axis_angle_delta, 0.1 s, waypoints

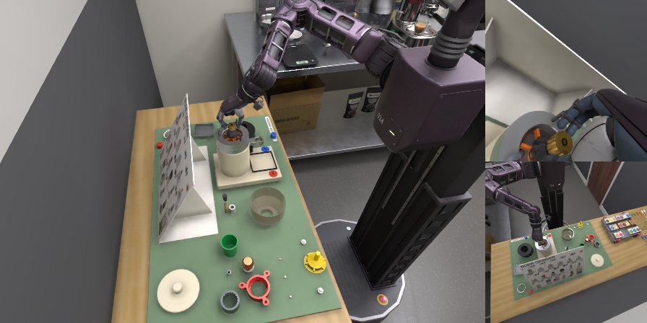R 517 -211 1041, 0 -1 -100, 97 -25 0, 30, tips 12 18 104, 20 61 105, 5 61 105, -9 34 52, -18 34 47. Base. Camera 595 539 1665, -10 -68 -73, -99 17 -2

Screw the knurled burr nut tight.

position: -0.1 -0.1 -0.1; rotation: 0.01 0.00 1.00 34.4; gripper: 3.0; thumb: 0.0 -0.1 -0.1; index: 0.0 0.0 0.0; middle: 0.0 0.0 0.0; ring: 0.0 0.0 0.2; little: 0.1 -0.1 0.2
base: 0.0 0.0 0.0
